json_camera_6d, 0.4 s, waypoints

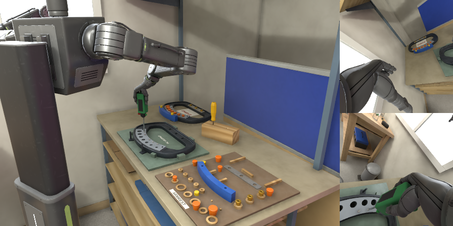R -149 -56 1367, 2 92 38, -90 -14 40, 36, tips 12 11 105, 19 59 106, 4 59 105, -11 60 102, -23 53 92. L -521 -347 1382, 3 94 33, -54 30 -79, 81, tips 13 10 103, 18 -89 104, 3 -90 105, -11 -90 102, -24 -88 86. Base. Camera 609, -2 -94 -33
{"right": {"position": [-0.149, -0.056, 1.367], "rotation": [-0.428, 0.357, -0.830, -0.904, -0.144, 0.403], "gripper": 0.036, "thumb": [0.012, 0.011, 0.105], "index": [0.019, 0.059, 0.106], "middle": [0.004, 0.059, 0.105], "ring": [-0.011, 0.060, 0.102], "little": [-0.023, 0.053, 0.092]}, "left": {"position": [-0.521, -0.347, 1.382], "rotation": [0.842, 0.159, -0.516, -0.539, 0.296, -0.789], "gripper": 0.081, "thumb": [0.013, 0.010, 0.103], "index": [0.018, -0.089, 0.104], "middle": [0.003, -0.090, 0.105], "ring": [-0.011, -0.090, 0.102], "little": [-0.024, -0.088, 0.086]}, "base": [0.000, 0.000, 0.000]}

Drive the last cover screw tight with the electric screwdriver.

{"right": {"position": [-0.149, -0.051, 1.369], "rotation": [-0.426, 0.357, -0.831, -0.904, -0.142, 0.403], "gripper": 0.021, "thumb": [0.016, 0.053, 0.090], "index": [0.017, 0.035, 0.097], "middle": [0.004, 0.046, 0.101], "ring": [-0.010, 0.054, 0.100], "little": [-0.023, 0.053, 0.092]}, "left": {"position": [-0.520, -0.347, 1.383], "rotation": [0.842, 0.159, -0.516, -0.539, 0.295, -0.789], "gripper": 0.081, "thumb": [0.013, 0.010, 0.103], "index": [0.018, -0.089, 0.104], "middle": [0.003, -0.090, 0.105], "ring": [-0.011, -0.090, 0.102], "little": [-0.024, -0.088, 0.086]}, "base": [0.000, 0.000, 0.000]}
